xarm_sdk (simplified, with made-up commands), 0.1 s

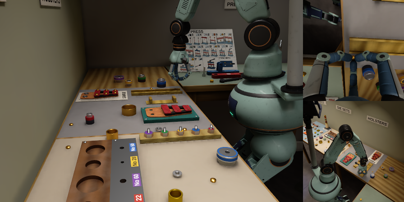R 301 -140 60, 0 -1 -100, 98 -21 0, 8, tips 0 -13 132, 10 6 132, -10 6 132. Base. Camera 271 1074 379, 13 -93 -33, -99 -13 0
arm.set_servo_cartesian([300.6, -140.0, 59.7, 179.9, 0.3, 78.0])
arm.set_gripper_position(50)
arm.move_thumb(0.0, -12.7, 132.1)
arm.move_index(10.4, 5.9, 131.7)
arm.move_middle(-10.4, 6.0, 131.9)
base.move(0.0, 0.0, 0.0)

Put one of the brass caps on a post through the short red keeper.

arm.set_servo_cartesian([293.4, -86.4, 60.6, 179.9, 0.3, 79.5])
arm.set_gripper_position(0)
arm.move_thumb(0.0, -6.7, 128.1)
arm.move_index(2.4, 1.9, 125.7)
arm.move_middle(-2.4, 1.0, 125.9)
base.move(0.0, 0.1, 0.0)
